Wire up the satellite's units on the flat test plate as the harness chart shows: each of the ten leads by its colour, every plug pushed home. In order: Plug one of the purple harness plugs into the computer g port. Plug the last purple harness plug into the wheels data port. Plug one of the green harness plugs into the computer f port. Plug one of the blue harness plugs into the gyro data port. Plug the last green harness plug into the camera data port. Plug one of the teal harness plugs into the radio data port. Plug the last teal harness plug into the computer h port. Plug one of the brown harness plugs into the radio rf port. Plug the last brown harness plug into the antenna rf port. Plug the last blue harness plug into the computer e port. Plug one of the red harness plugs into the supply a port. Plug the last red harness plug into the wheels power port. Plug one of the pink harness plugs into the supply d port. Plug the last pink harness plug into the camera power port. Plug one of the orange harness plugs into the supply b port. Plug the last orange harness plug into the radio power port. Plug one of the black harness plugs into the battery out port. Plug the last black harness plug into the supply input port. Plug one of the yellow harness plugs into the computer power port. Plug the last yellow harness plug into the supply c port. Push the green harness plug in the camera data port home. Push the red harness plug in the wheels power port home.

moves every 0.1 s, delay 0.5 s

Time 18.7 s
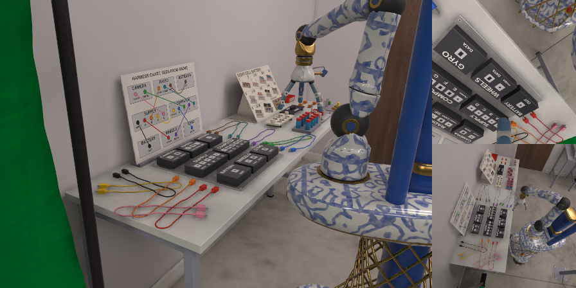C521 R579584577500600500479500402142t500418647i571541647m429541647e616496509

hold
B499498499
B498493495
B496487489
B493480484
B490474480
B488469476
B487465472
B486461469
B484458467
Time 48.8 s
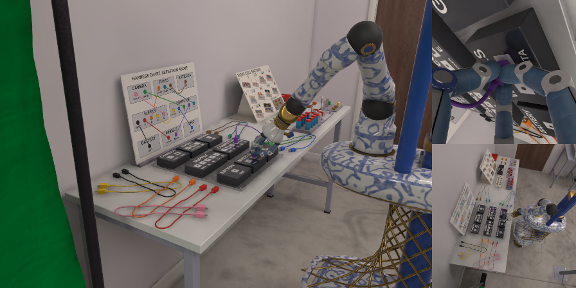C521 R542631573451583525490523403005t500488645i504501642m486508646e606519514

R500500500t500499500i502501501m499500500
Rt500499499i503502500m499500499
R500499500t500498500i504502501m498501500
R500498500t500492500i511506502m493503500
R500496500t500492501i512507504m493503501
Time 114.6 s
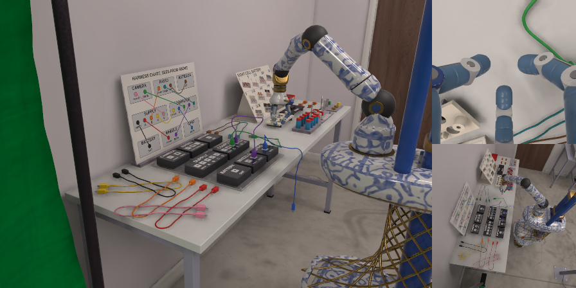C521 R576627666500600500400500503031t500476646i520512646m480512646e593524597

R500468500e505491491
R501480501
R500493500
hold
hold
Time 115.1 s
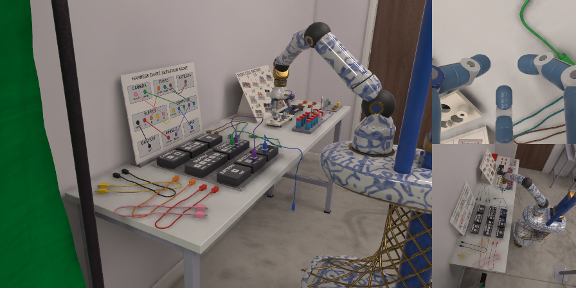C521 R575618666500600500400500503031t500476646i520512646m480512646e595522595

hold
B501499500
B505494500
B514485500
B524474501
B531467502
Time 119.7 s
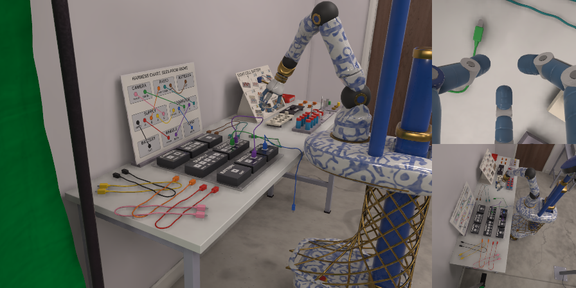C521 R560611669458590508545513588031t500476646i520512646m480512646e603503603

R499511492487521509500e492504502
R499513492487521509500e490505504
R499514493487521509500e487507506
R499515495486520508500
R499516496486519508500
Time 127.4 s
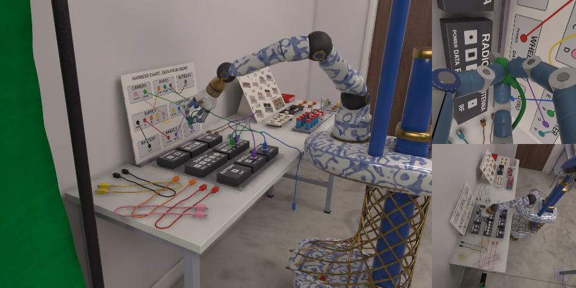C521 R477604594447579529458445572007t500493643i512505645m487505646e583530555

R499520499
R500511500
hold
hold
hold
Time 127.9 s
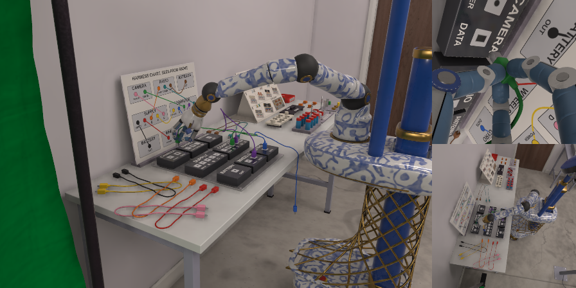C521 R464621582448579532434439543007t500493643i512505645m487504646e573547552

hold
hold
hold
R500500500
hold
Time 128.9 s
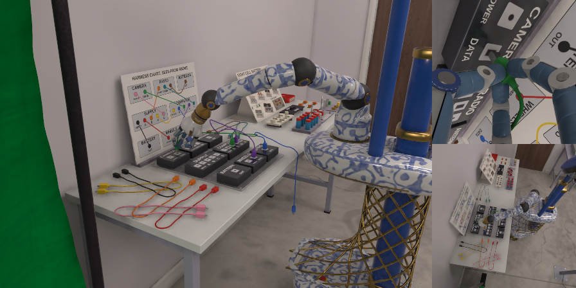C521 R464626582448579531432439541006t500493643i512505645m487504646e572549552

hold
hold
hold
hold
hold
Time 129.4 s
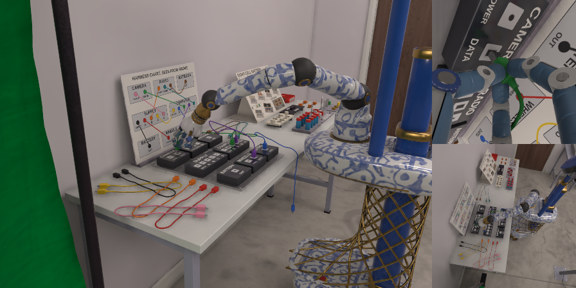C521 R464626582448579531432439541006t500493643i512505645m487504646e572549552

hold
hold
hold
hold
hold
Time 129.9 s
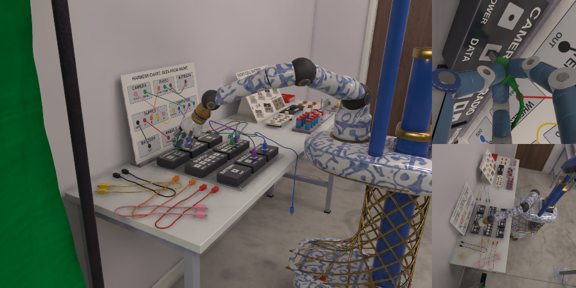C521 R464626582448579531432439541006t500493643i512505645m487504646e572549552

hold
hold
hold
hold
hold
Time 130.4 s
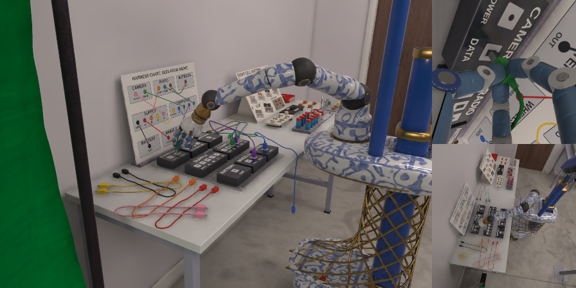C521 R464626582448579531432439541006t500493643i512505645m487504646e572549552

hold
hold
hold
hold
hold
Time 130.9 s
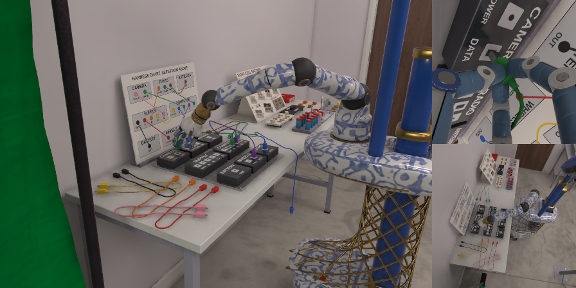C521 R464626582448579531432439541006t500493643i512505645m487504646e572549552

hold
hold
hold
hold
hold
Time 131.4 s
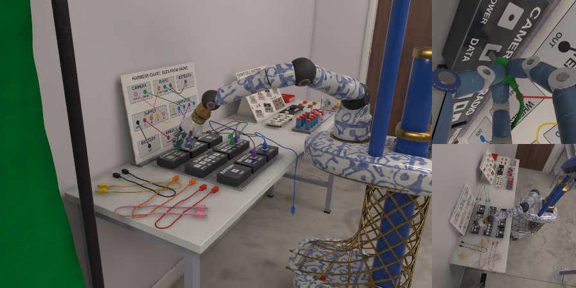C521 R464626582448579531432439541006t500493643i512505645m487504646e572549552

hold
hold
R500500501502499498500
R499501501504498497500
R499501501504497497500
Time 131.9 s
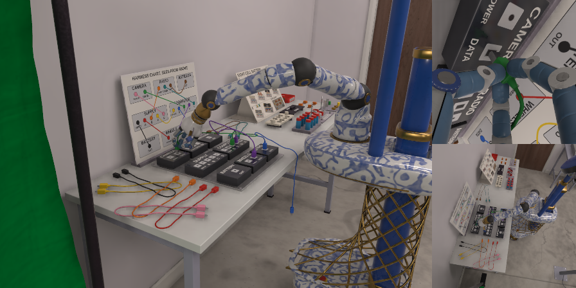C521 R464626582448579531432439541006t500493643i512505645m487504646e572549552

R499501501504497497500
R499501501
R499502501501499499500
R500502500
R500503500
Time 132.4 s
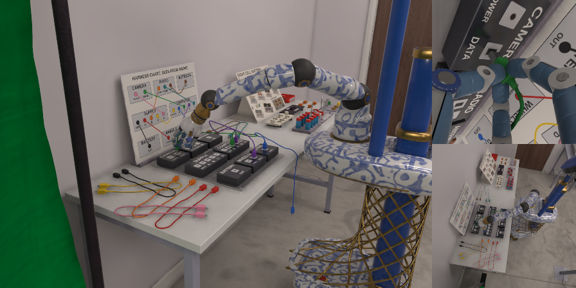C521 R464626582449579533430439539006t500493643i512505645m487504646e572550552

R500503500
R500503500
R500502500
hold
hold
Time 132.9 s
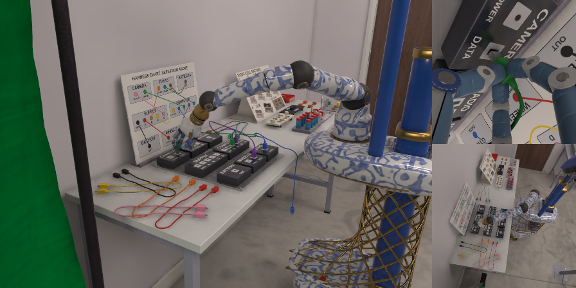C521 R463627583450580534428440534006t500493643i512505645m487504646e571552552

hold
hold
R500503500t500515491i474487481m528488481
R500506500t500516490i473486479m529487479
R500507500
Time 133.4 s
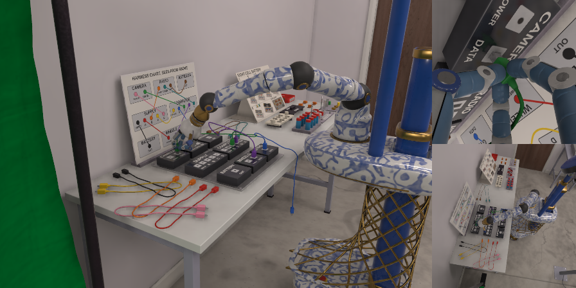C521 R463628583450580534428440534006t500493643i512505645m487503646e571552552

R500508500i472485479m529487479
R500509500
R499510501
hold
hold
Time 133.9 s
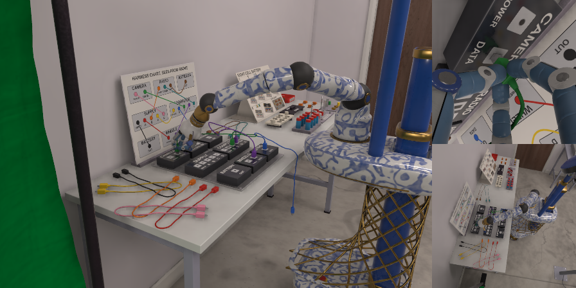C521 R463629583450580534428440534006t500494643i512505645m487503645e571553552

hold
hold
hold
hold
hold
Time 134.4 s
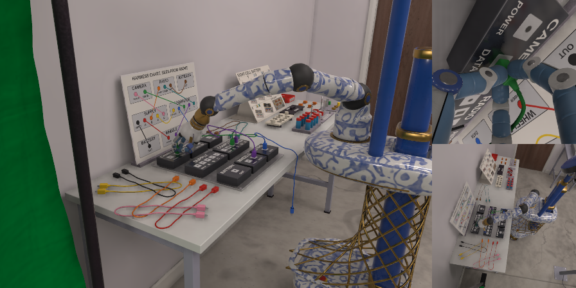C521 R464631583450579535428440534005t500495642i511506645m487503645e571554552

R499503500500501499500t500511493i476486482m526489482
R500501500t500500499i488493492m514496492
R500500500t500486503i503502499m499505499
R500500500t500482504i509506501m493508501
Rt500482504i510507501m492509501
R500498500t500492502i508505502m493509502
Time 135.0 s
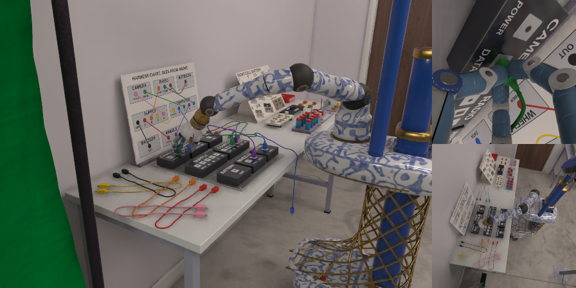C521 R464631583450579534428440534005t500495642i511506645m487503645e570554552

R500498500t500493502i503502501m495507501
R500497500t500494502
R500494501t500493502i499499500m496504501
R500491501t500494502
R500486501t500496502
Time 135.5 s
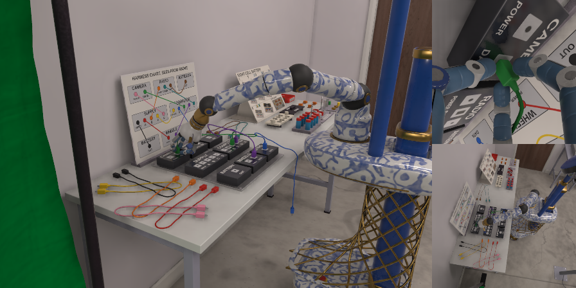C521 R464631583451580535428440535024t500481645i518510646m482508646e570554552

R501481501499500499500t500501500
R503477501497500497500t500503499
R504473500496500494500
R505467499494500490500t500502499m498506501
R506462499492500488500t500501500m499508501
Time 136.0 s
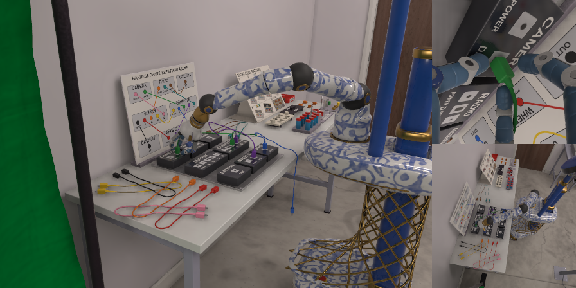C521 R463629582451580535427441535033t500474647i521512646m480512646e571553552

R506462498491500487500m500505501
R506465496491500487500m502498499
R506469497492500489500m502496499
R505475498493500491500
R503486499496500494500
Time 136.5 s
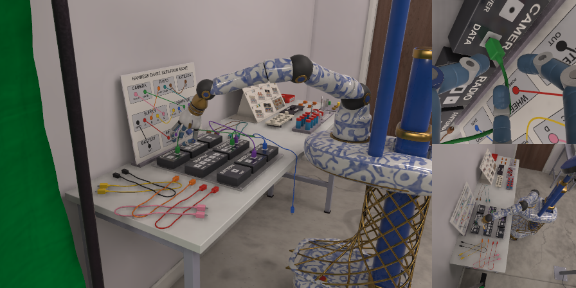C521 R465618581459586529423450538032t500476647i520512646m478511647e570546558

hold
R501499500
hold
hold
hold
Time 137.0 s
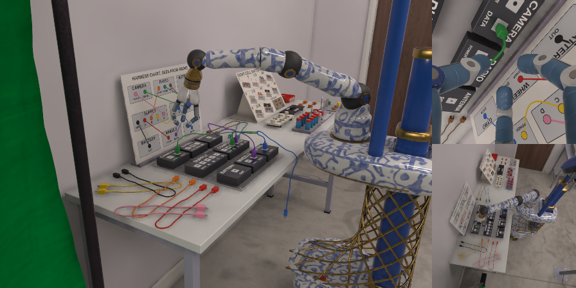C521 R468602579475595517415470544032t500476647i520512646m479513647e564546572

hold
hold
hold
hold
hold
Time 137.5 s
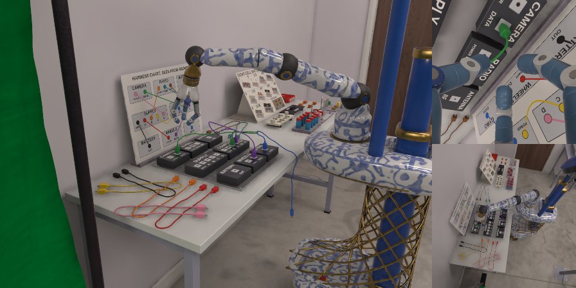C521 R469600579479597515414475544032t500476647i520512646m479512647e563548575

hold
hold
hold
hold
hold
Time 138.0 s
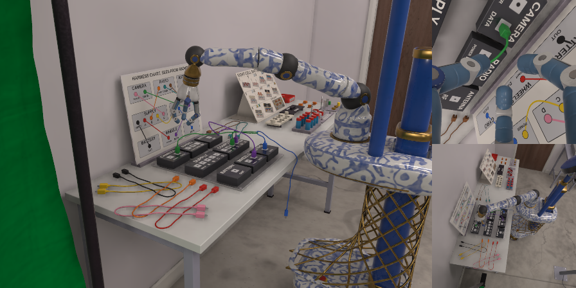C521 R469600579479597515414475544032t500476647i520512646m479512647e563548575

hold
hold
hold
hold
hold
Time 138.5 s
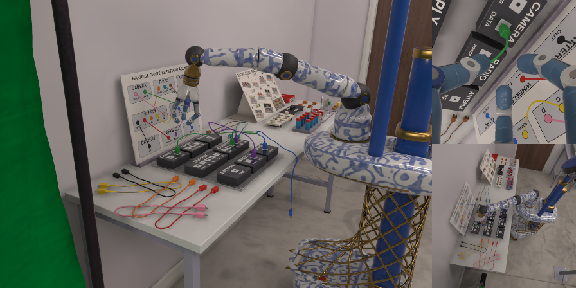C521 R469600579479597515414475544032t500476647i520512646m479512647e563548575

hold
hold
hold
hold
hold
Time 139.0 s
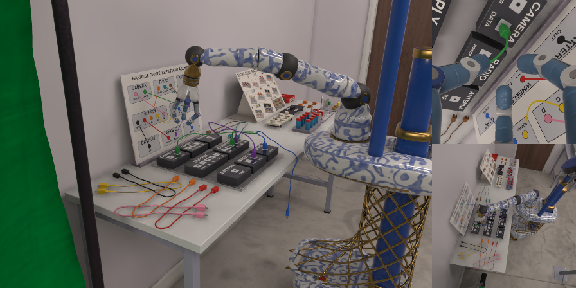C521 R469600579479597515414475544032t500476647i520512646m479512647e563548575

hold
hold
hold
R506496510498502500500
R512492523495504501500
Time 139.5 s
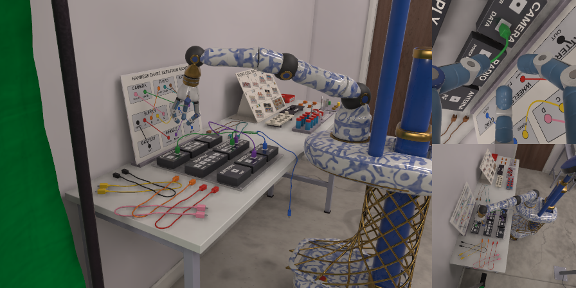C521 R469600579479597515414475544032t500476647i520512646m479512647e563548575

R520493535492507501500e518464502
R525497543490510501500
R527499549487514501500
R528499552485516500500
R529500553484517499500
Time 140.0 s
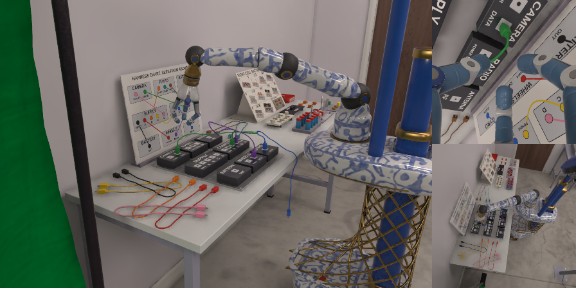C521 R470599581479597514414475546031t500476647i520512646m479512646e564545574

R529500551482517498500
R528500551481518497500e503493535
R527500550481518496500
R526501548481518495500
R527502549481518494500
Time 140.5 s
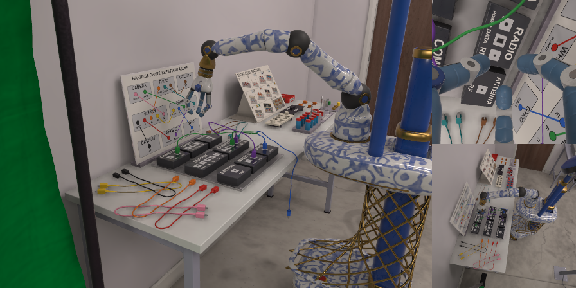C521 R483598604478598497427486567031t500476647i520512646m479512646e573527582

R526505549481518493500
R526509548481517492500
R526513547481516491500
R527517548481516490500e497533550
R526524546482515490500e499539550
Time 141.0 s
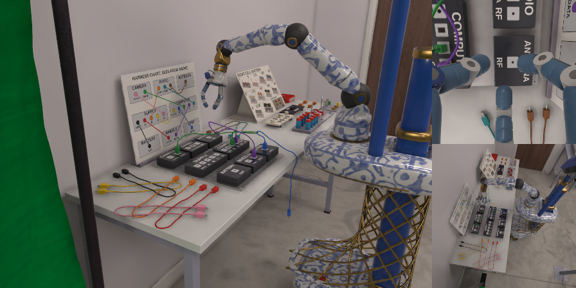C521 R497598630478593471454516587031t500476647i520512646m479512646e576523602

R524531542483513490500e502545550
R519537535485511491500
R515542527487509492500
R509541516490507493500
R505537508493506495500
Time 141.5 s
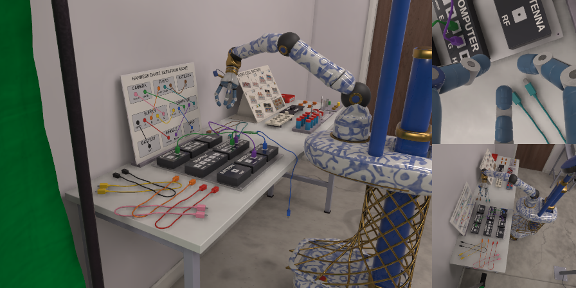C521 R512603656479582447488552585031t500476647i520512646m479512646e574534627

R501530501496504497500
R500523498498502498500
R500513498
hold
hold
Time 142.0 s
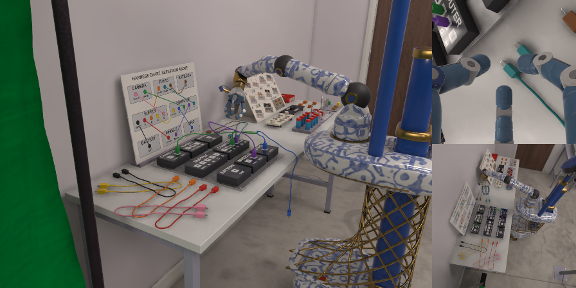C521 R521620672480570432512571569031t500476647i520512646m479512646e577559650

hold
R496505492
R493511484
R493514483500501500500
R495515487
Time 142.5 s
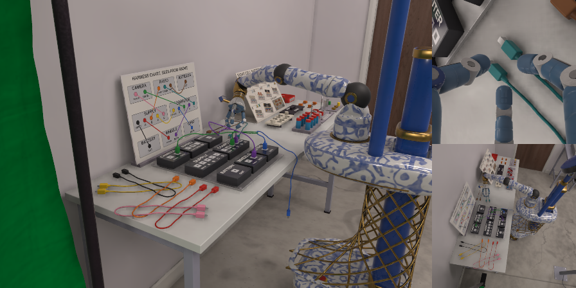C521 R521632672480567428519574564031t500476647i520512646m479512646e577567652

R496514492
R498511496
R499506498
hold
R500500500
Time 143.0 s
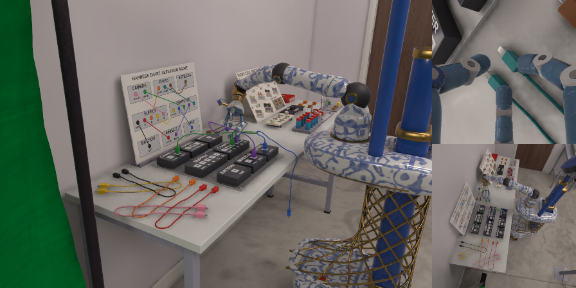C521 R519636667479567429519574564031t500476647i520512646m479512646e574565649

hold
Rt500503500i498499500m502499500
R500501500t500505500i496498500m504498500
R500502500t500505500
R500502500t500505500i496498500m504498500
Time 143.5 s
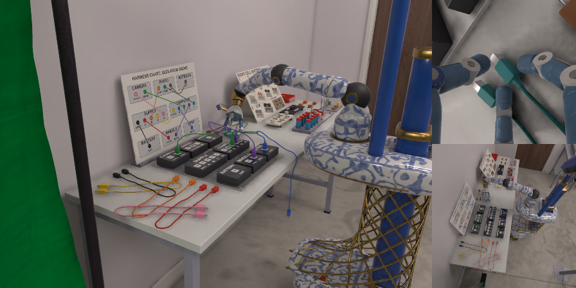C521 R518641665479567429519574564031t500476647i520512646m479512646e573567648

R500502500t500505500i496498500m504498500
Rt500505500i496498500m504498500
R500501500t500505500i496498500m504498500
R500501499t500505500i496498500m505498500
Rt500503499i496498498m505499498
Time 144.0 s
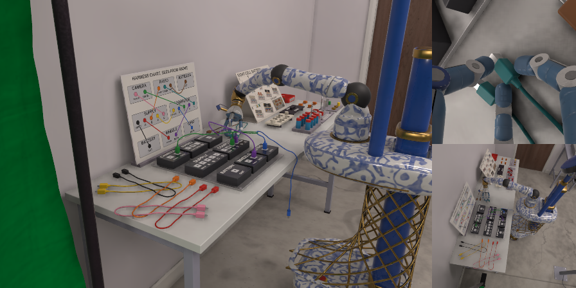C521 R518642665479567429519574564023t500481647i517510646m482510646e573567648

Rt500506497i491496496m510496496
R500500500t500509495i486493493m514494493
R500498500t500508496
R500495500
R500491500
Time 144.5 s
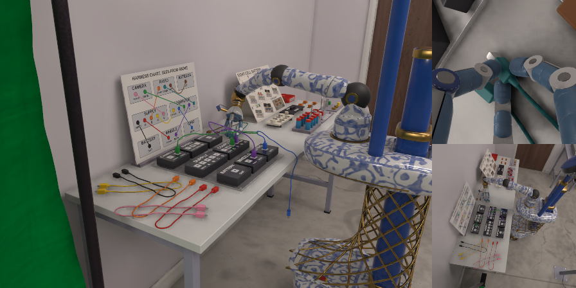C521 R518642665479567429519574564012t500489647i514507647m486506647e573568648

R500488500
R500485500e498493496
R500485500
R500491500
hold
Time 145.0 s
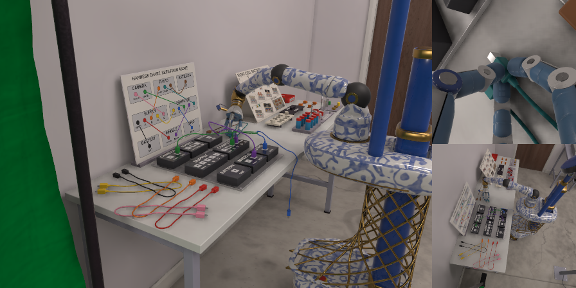C521 R518641665479567429519574564008t500492645i513505647m487505646e573567648

hold
hold
R500486499502499502500t500510495i482492490m518492490
R499470498505497504500t500513493i478489486m522490486
R498459495510495507500m523490486
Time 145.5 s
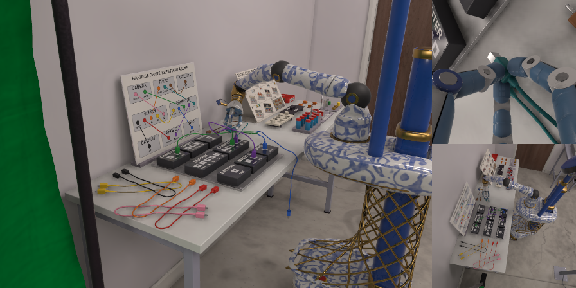C521 R518635665479567429519574564008t500492645i513505647m487505646e573563646

R495453491513493510500t500512493
R491451484517491512500i477489485
R486453478520490513500e505448454
R482461472521489513500
R479470468521488512500
R478478466522487511500
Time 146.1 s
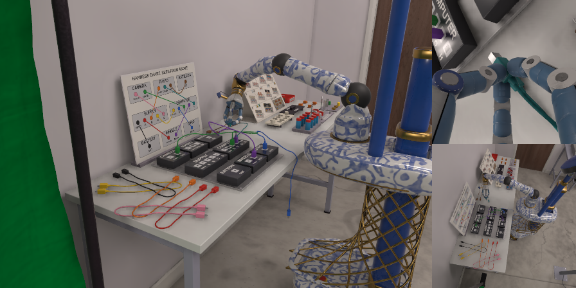C521 R517624664477571434512570571006t500494644i512505646m487505646e573552641

R477484464523487510500
R476490463523487509500
R476494464523487509500
R476497463523487508500e508490460
R476500462523487506500
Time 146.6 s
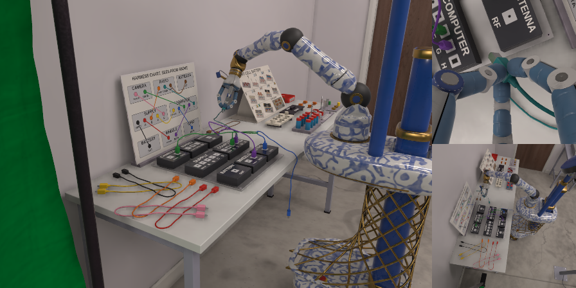C521 R510604654469583454486544589006t500494644i512505646m487505646e577526618

R474505461524487505500
R474509461524487504500
R474515460524487503500
R475523461524487503500
R478532466522489502500
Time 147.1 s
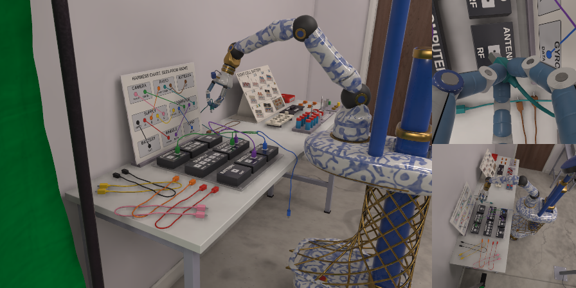C521 R498598635461590483459500591006t500494644i512505646m487505646e583515596

R484538474519491501500
R490538484515493500500
R496535493511495500500
R499529498506498500500
R500522500
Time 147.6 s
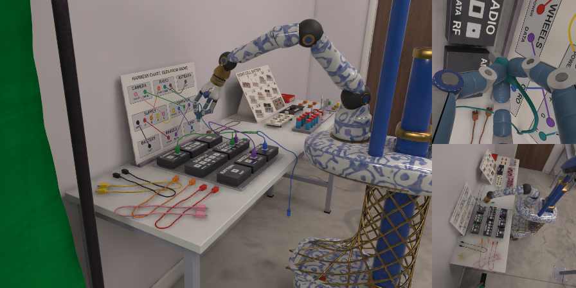C521 R482605613454587515438456565006t500494644i512505646m487505646e581520575

R500512500
hold
R501500500
hold
hold
